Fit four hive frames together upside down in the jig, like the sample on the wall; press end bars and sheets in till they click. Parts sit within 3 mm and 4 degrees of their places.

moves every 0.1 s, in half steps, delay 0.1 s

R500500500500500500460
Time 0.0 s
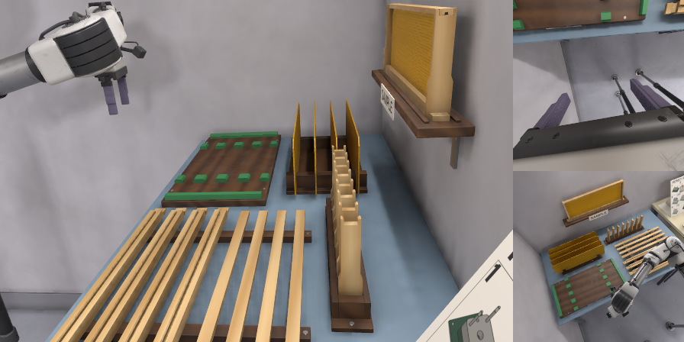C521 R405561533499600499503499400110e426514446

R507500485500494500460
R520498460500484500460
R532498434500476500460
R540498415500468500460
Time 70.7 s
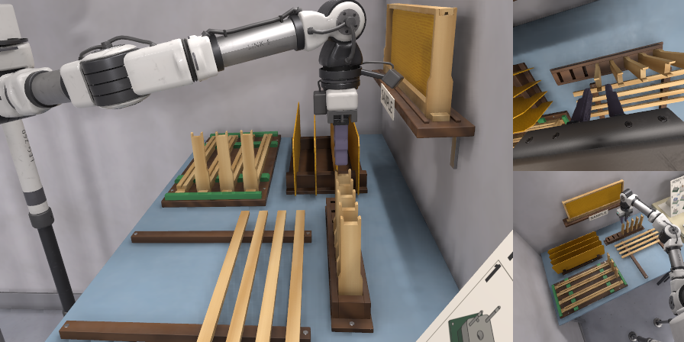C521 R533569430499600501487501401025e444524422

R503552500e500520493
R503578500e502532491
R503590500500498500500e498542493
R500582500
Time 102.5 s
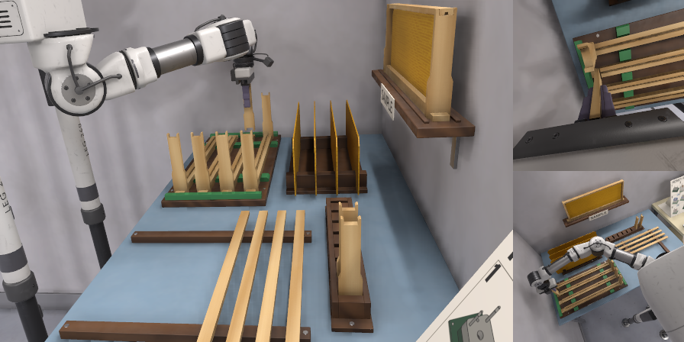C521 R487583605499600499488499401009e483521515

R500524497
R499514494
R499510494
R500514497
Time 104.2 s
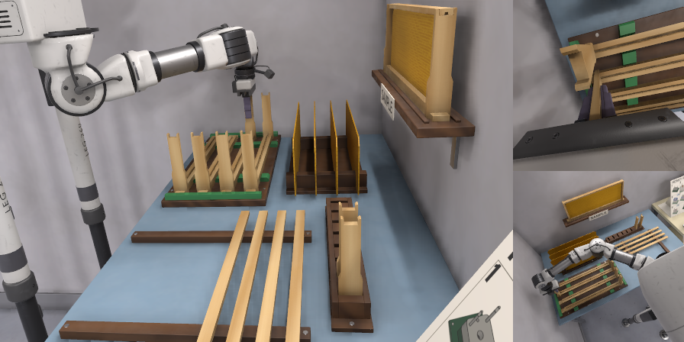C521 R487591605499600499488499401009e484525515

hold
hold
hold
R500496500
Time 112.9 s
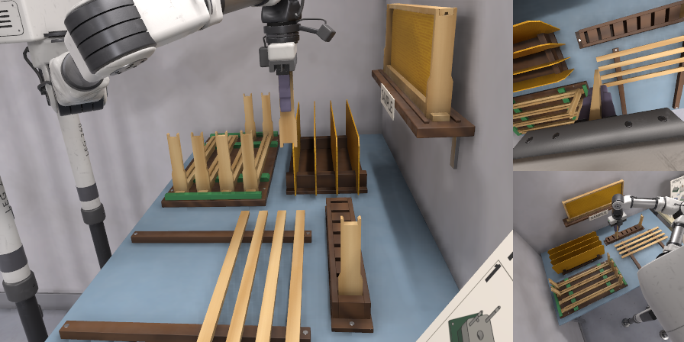C521 R511551465499600500487500401009e456506394

R475466599
R474470601e544462558
R472476602e546468562
R472490602e560500566
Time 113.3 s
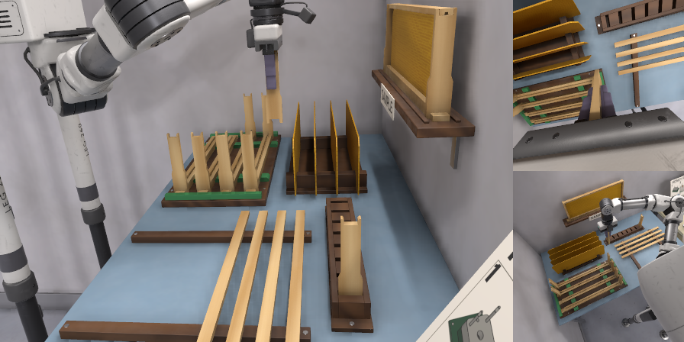C521 R505544486499600500487500401009e466499406

R474506603e563512568
R475522602e554502574
R474528601e553512576
R472530602e557528584
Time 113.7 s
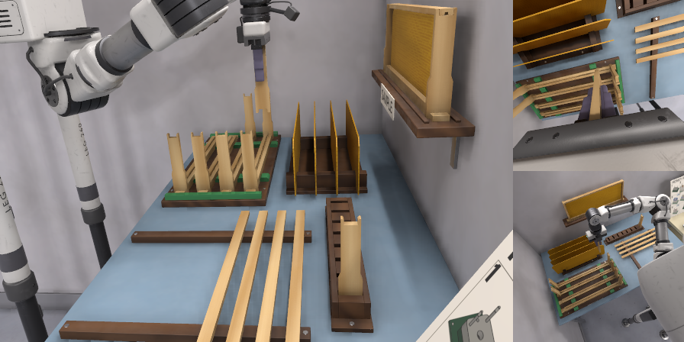C521 R499545509499600499487499401009e478498422

R474532601e549522588
R474532601e538508589
R472530599e530502593
R474530601e523502595
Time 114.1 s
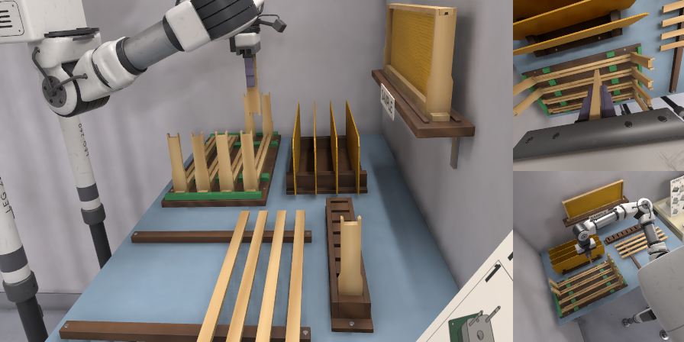C521 R493552531499600499487499401009e489502441

R475532599
R475532599
R474530601
R474530601e501510601
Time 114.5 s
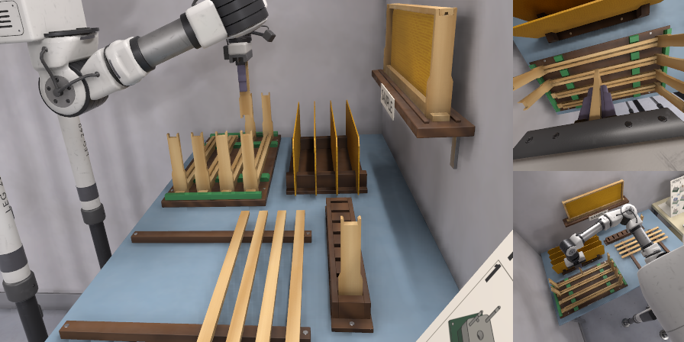C521 R487559553499600499487499401009e493504463

R474530601e494510601
R474530601e489518600
R472532599e484522601
R475532599501498498500e478524599
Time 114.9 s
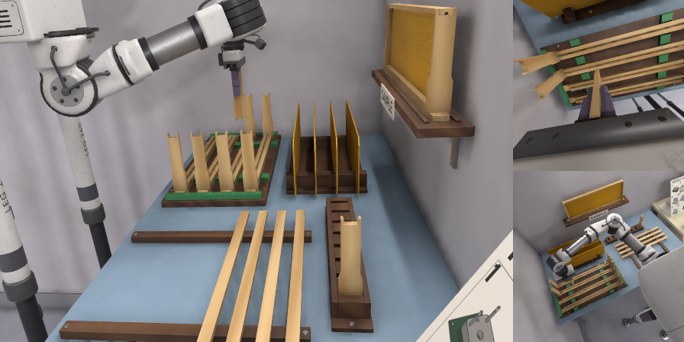C521 R481565575499600499487499401009e492507485

R475530599e472526597
R476532597e466528595
R478532591e461528591
R483534568e468526569
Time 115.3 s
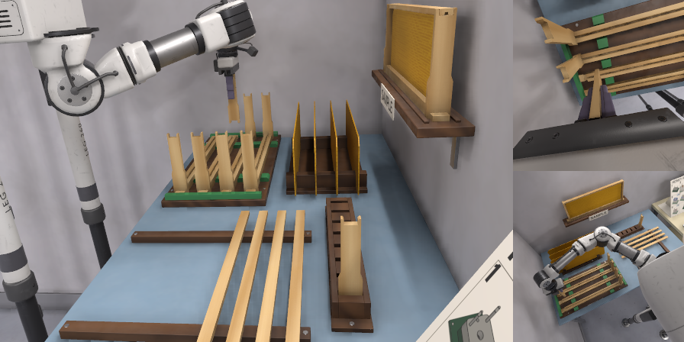C521 R475573597499600499488499401009e486513507

R491534541
R497522518
R499506504500500500500
R500500500
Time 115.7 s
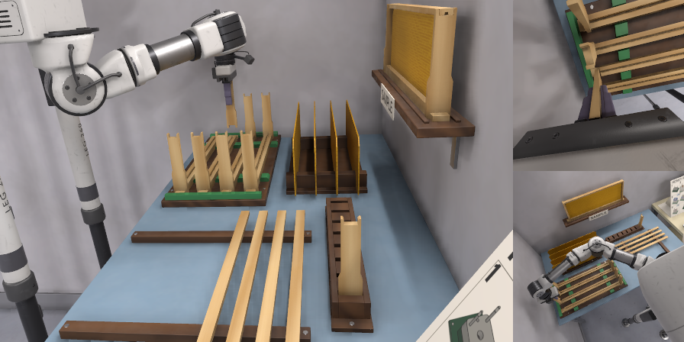C521 R472579607499600499488499401009e481517517

hold
R503504500
R503516500
R504532498
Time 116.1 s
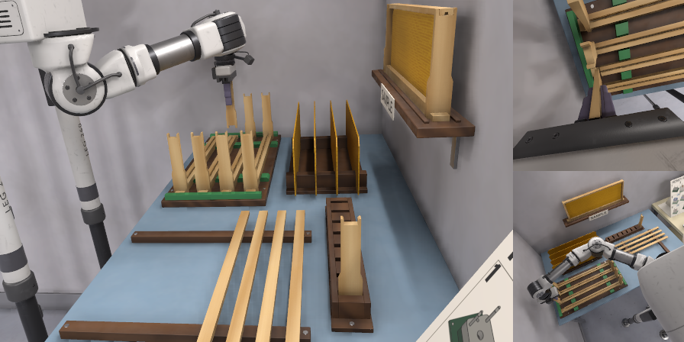C521 R472580607499600499488499401009e481518518

R504538498
R503534500501500498500
R498524496
R498514493
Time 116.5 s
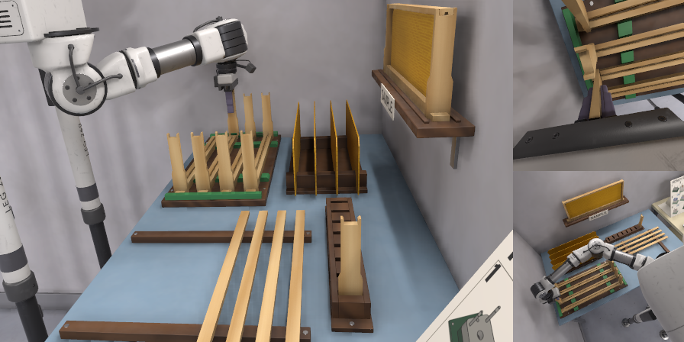C521 R473587607499600499488499401009e482522517

R501510496
R501514498e500502500
R500518500e498500503
R499522502
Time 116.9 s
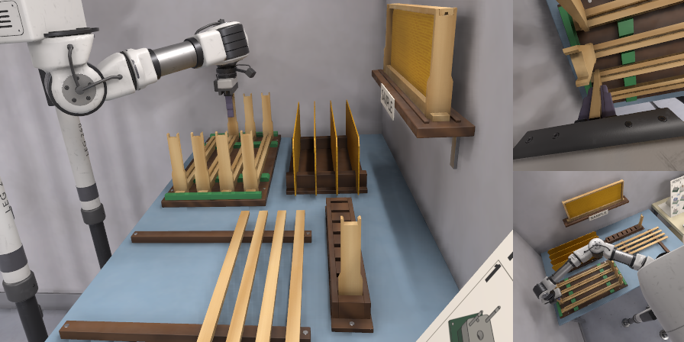C521 R472590606499600500488500401009e483523516

R500532503
R502540501
R500540500
hold
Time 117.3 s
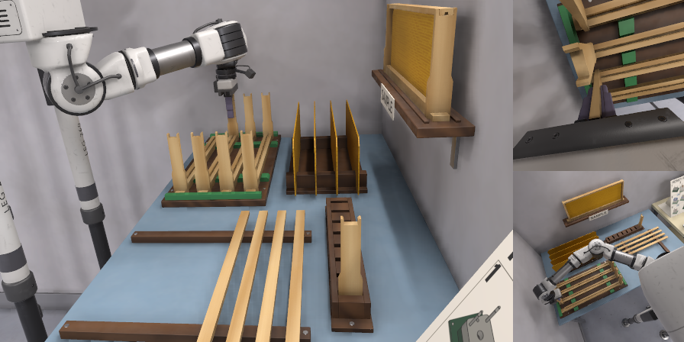C521 R472590607500600499488499401010e482523517

hold
hold
R503520500
R503506500499500502516
R500504500
